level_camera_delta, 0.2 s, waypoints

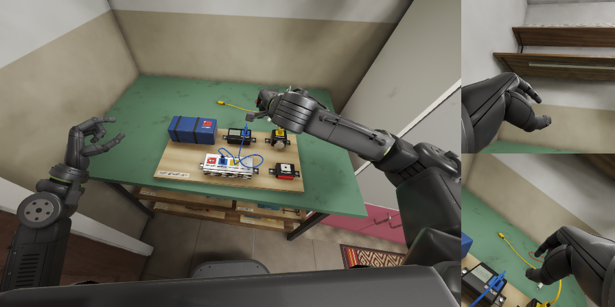R 87 349 428, -16 91 38, 1 -38 92, 13, tips 12 21 105, 13 58 105, 5 36 62, -9 34 55, -18 33 50. L -273 293 292, 68 16 72, 36 78 -52, 15, tips 13 -20 105, 13 -59 105, 6 -37 62, -8 -34 55, -18 -33 50. Base. Head -3 53. Camera 532, 0 80 60, 100 0 0

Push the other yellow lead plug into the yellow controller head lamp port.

R485495514491518518499t500500500i500500500m500500500r500500499l500500500 L500500500500500500499i500500500m500501500r500500500l500500500 B500500500 E501500
